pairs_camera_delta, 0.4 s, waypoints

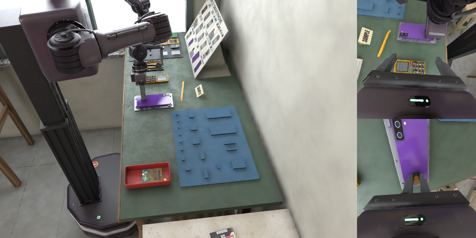R -166 -109 1361, 6 89 45, 9 44 -89, 16. L -139 -271 1419, 9 99 7, -99 9 -5, 105. Base. Camera 947, -2 -69 -72

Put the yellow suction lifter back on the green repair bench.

R: position x=+0 y=-11 z=-12 rotation rx=+0.0 ry=+0.0 rz=-0.1 grip=-16 | L: position x=+0 y=+0 z=+0 rotation rx=+0.1 ry=-0.2 rz=-0.3 | base forward=+0 left=+0 turn_left=+0.0
